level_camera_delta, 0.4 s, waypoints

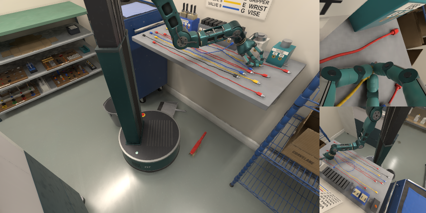R 526 492 789, 66 60 -45, -24 -40 -88, 5, tips 0 -10 148, 8 5 153, -11 6 150. Base. Camera 1391, -2 72 69, 100 3 0

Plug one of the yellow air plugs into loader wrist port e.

R480443499500458501508t500521486i500500500m530483474 B500500500
